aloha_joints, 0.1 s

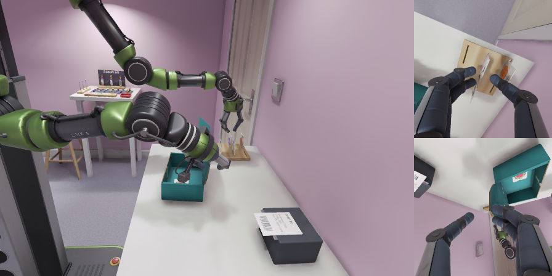R joints 11 -9 113 22 -50 -148, 541 -181 1009, 37 61 -70, -86 52 0, 32, tips 0 -25 146, 12 24 147, -12 24 147. L joints 5 28 64 -9 -53 -165, 699 288 934, 0 0 -100, 96 29 0, 24, tips 0 21 145, 12 -21 146, -12 -20 146. Torso joints 757. Base. Camera 455 -700 1304, 12 91 -39, 99 -10 7
[0.086, 0.482, 1.125, -0.160, -0.924, -2.885, 0.19, 0.000, 0.021, 0.145, 0.012, -0.021, 0.146, -0.012, -0.020, 0.146, 0.186, -0.155, 1.965, 0.382, -0.869, -2.583, 0.25, 0.000, -0.025, 0.146, 0.012, 0.024, 0.147, -0.012, 0.024, 0.147, 0.757, 0.000, 0.000, 0.000]

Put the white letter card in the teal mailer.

[0.087, 0.498, 1.033, -0.150, -0.846, -2.900, 0.15, 0.000, 0.019, 0.145, 0.012, -0.018, 0.146, -0.012, -0.018, 0.146, 0.186, -0.154, 1.964, 0.382, -0.869, -2.583, 0.25, 0.000, -0.025, 0.146, 0.012, 0.024, 0.147, -0.012, 0.024, 0.147, 0.757, 0.000, 0.000, 0.000]
